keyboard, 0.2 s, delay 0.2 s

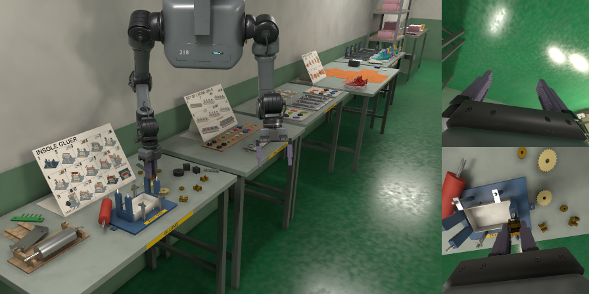R -280 757 1520, 0 100 0, 53 0 85, 23. L 202 580 1268, 7 94 -35, 99 -9 -5, 94. Base. Camera 908, 1 38 92, 100 -2 0

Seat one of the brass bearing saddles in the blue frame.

R> f4 x13
